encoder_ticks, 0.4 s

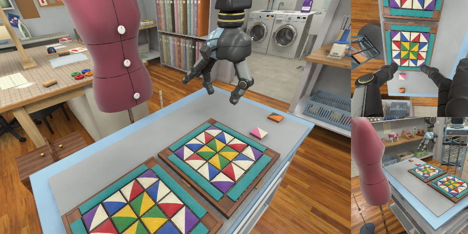R joints 11 28 -21 129 23 26 -17, 490 -245 310, 1 0 -100, 83 -56 1, 59, tips 0 -42 176, 30 122 159, 0 40 179, -30 125 157. Torso joints 743. Base. Camera 499 240 563, 22 -78 -58, -97 -24 -5
2179,2370,1810,3516,2311,2339,1858,59,0,-42,176,30,122,159,0,40,179,-30,125,157,743,0,0,2048

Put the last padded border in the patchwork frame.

2174,2369,1805,3508,2306,2350,1865,59,0,-43,176,30,125,156,0,40,179,-30,124,157,743,0,0,2048
